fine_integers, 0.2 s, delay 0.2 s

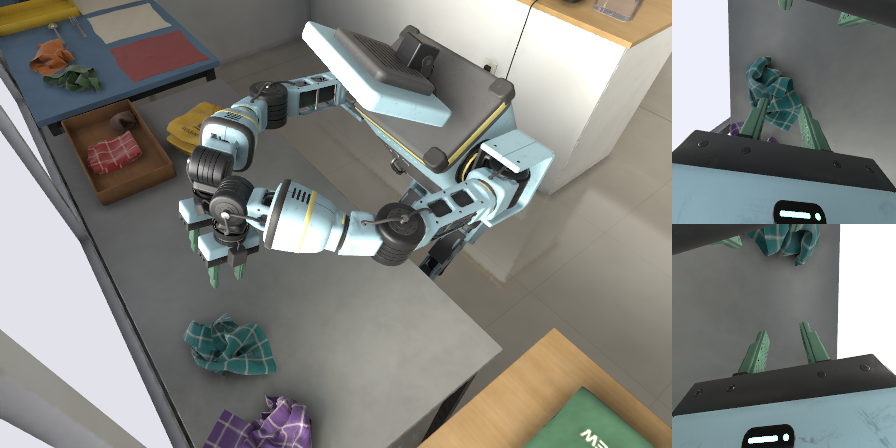R 694 -38 173, 28 -1 -96, 96 2 28, 44. L 698 71 173, 26 0 -97, -96 -1 -26, 44. Base. Camera 809 630 954, -37 -53 -76, -82 58 0
69409,-3774,17344,20444,20876,2810,4393,69825,7106,17256,-20910,20687,-2778,4385,0,0,0

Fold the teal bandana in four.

69402,-3807,17348,20446,20878,2815,4393,69832,7063,17270,-20908,20685,-2773,4385,-1,994,-1
